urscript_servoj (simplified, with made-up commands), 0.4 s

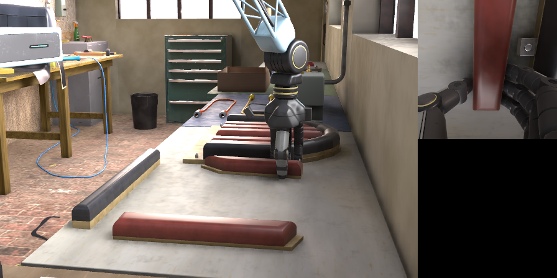R joints -17 67 29 84 137 -39 146, 666 452 27, 0 3 -100, -15 99 3, 46, tips 0 -35 175, 30 35 177, 0 35 177, -30 34 177. Torso joints 724. Camera 1007 -845 394, -38 90 -22, 92 39 0
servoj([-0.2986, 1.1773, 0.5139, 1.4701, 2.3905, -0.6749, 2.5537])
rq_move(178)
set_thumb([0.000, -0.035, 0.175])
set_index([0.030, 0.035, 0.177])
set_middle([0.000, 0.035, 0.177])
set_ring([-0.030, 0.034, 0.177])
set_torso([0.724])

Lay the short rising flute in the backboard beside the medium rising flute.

servoj([-0.2820, 1.1079, 0.5484, 1.5045, 2.4106, -0.7184, 2.5400])
rq_move(214)
set_thumb([0.000, -0.006, 0.165])
set_index([0.030, 0.016, 0.173])
set_middle([0.000, 0.016, 0.173])
set_ring([-0.030, 0.016, 0.173])
